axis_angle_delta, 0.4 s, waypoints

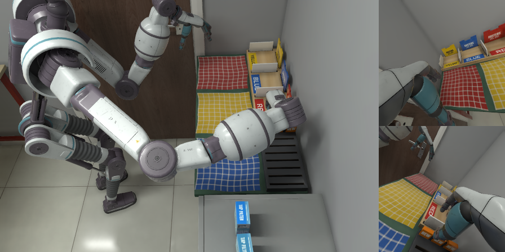R 753 -525 142, 9 18 -98, 43 88 21, 38, tips 21 21 156, 28 100 158, 7 58 134. L 654 -28 202, 0 0 -100, -100 0 0, 119, tips 21 14 152, 30 -130 154, 6 -130 154. Base. Camera 192 -1179 1125, 20 59 -78, 91 -41 -8

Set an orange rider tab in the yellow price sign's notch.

right position: 0.0 0.0 0.0; rotation: -0.99 0.10 0.12 0.5; gripper: 8.5; thumb: 0.1 -3.4 -0.4; index: -0.5 2.9 -0.5; middle: 0.2 -0.3 -4.1
